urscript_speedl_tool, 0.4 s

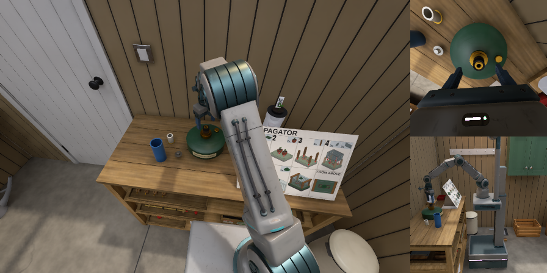R 4 582 603, 0 100 0, 77 0 64, 78. Base. Head 6 49. Camera 1552, 0 75 66, 100 0 0

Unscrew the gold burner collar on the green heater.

speedl(in_tool([0.001, 0.000, 0.039, 0.00, 0.00, 0.00]), a=5)
rq_move(74)
set_base([0.000, 0.000, 0.000])
set_head([0.00, 0.00])
